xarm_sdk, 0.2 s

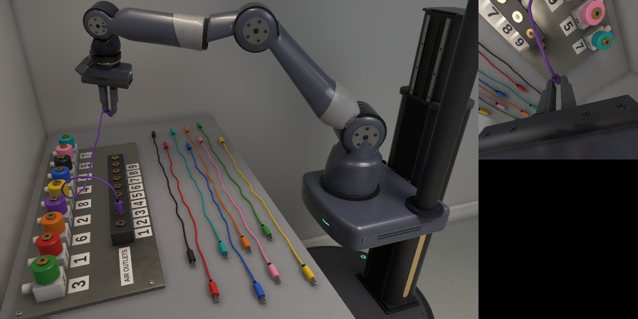R 659 -225 149, 8 -19 -98, 94 -31 14, 11. Base. Camera 625 751 498, -27 -84 -48, -95 31 0
arm.set_servo_cartesian([659.5, -224.5, 149.5, 171.8, 9.0, 70.6])
arm.set_gripper_position(83)
base.move(0.0, 0.0, 0.0)

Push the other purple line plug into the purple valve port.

arm.set_servo_cartesian([688.5, -196.5, 174.5, 171.7, -4.5, 66.1])
arm.set_gripper_position(0)
base.move(0.0, 0.2, 0.0)
